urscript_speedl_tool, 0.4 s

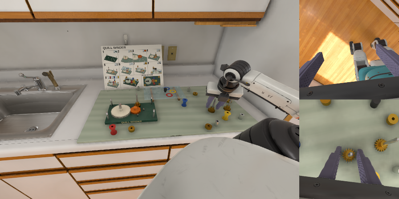R 332 396 510, 12 90 42, 96 0 -29, 38. L -314 199 -83, 0 100 0, 62 0 78, 128. Base. Head -51 35. Camera 443, 0 57 82, 100 0 0

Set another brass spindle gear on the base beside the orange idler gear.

speedl(in_tool([-0.007, 0.002, 0.013, 0.00, 0.00, 0.00]), a=5) # right
rq_move(255) # right
speedl(in_tool([0.000, 0.000, 0.000, 0.00, 0.00, 0.00]), a=5) # left
rq_move(0) # left
set_base([0.000, 0.000, 0.000])
set_head([0.00, 0.00])
